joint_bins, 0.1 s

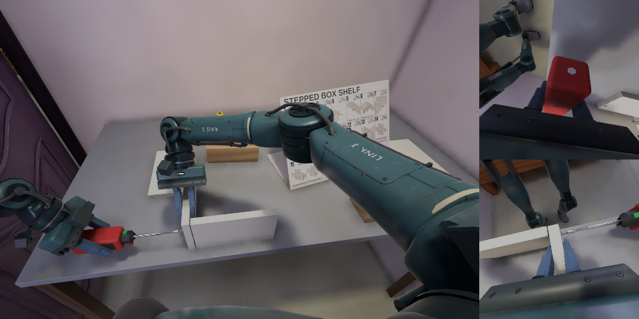R joints 79 8 -100 53 -63 92 -123, 458 -30 104, -54 14 -83, 24 97 0, 18. L joints 77 44 -102 81 -62 60 100, 471 160 73, -17 -51 -84, 97 -25 -5, 42. Torso joints 403. Base. Head -22 42. Camera 107 -31 578, 69 -28 -67, -37 -93 0

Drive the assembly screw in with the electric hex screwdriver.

128 128 128 128 128 128 128 0 128 128 128 128 128 128 129 74 128 128 128 128 128 128
